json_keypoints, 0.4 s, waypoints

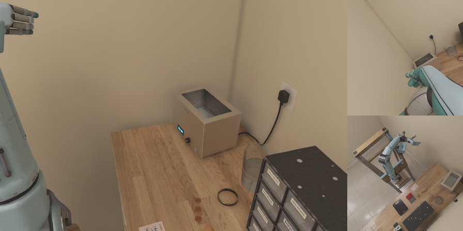R 158 474 583, 20 92 -33, 96 -25 -11, 93, tips 15 -12 123, 19 106 124, 4 86 123, -13 92 123, -28 99 105. Camera 358 -433 785, 24 80 -55, 96 -28 1
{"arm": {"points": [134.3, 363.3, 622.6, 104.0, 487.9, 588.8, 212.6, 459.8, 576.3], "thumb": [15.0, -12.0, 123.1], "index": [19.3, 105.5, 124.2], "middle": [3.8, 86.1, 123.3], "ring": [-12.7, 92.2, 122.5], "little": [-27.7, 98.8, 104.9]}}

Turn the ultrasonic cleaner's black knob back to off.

{"arm": {"points": [134.7, 363.7, 622.0, 114.5, 485.7, 587.0, 203.0, 462.8, 576.9], "index": [15.8, 105.6, 124.2], "middle": [5.9, 43.3, 78.0], "ring": [-10.4, 40.3, 67.2], "little": [-21.1, 38.0, 63.3]}}
